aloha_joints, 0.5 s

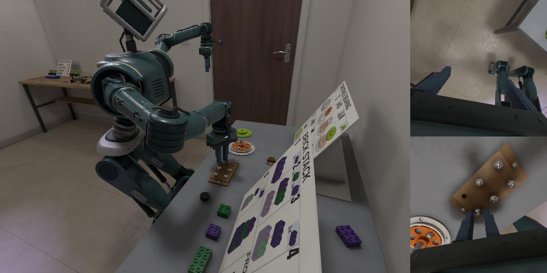R joints 81 51 -96 120 -101 82 -61, 377 -189 30, -1 -1 -100, -76 -65 1, 21. L joints 27 108 -6 116 115 -102 24, 299 424 275, 0 0 -100, 0 -100 0, 110. Torso joints 305. Base. Camera 384 -884 490, -9 89 -46, 100 7 -6
[0.475, 1.890, -0.109, 2.030, 2.004, -1.774, 0.410, 1.00, 1.410, 0.894, -1.670, 2.088, -1.767, 1.435, -1.062, 0.19, 0.305, 0.000, 0.000, 0.000]

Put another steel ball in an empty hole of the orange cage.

[0.474, 1.889, -0.108, 2.030, 2.004, -1.775, 0.410, 1.00, 1.399, 0.892, -1.675, 2.083, -1.779, 1.426, -1.062, 0.00, 0.305, 0.000, 0.000, 0.000]
